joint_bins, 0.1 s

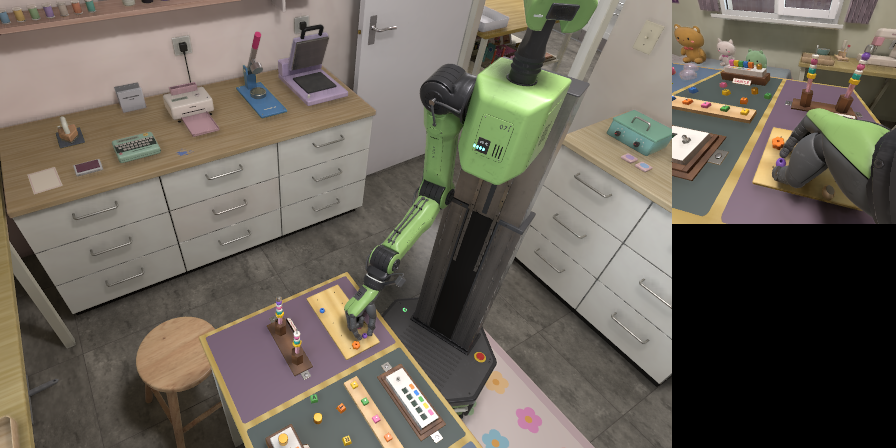R joints -10 -6 91 -36 33, 449 -93 802, 21 42 -88, 89 -45 0, 7, tips 16 31 124, 16 63 125, 6 44 74, -10 40 66. Torso joints 832. Base. Camera 1085 235 1925, -58 -42 -70, -62 79 5

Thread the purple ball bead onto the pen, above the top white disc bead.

128 128 128 128 128 5 128 129 128 128 127 128 128 128 128 128 128 128 128 128 128 128
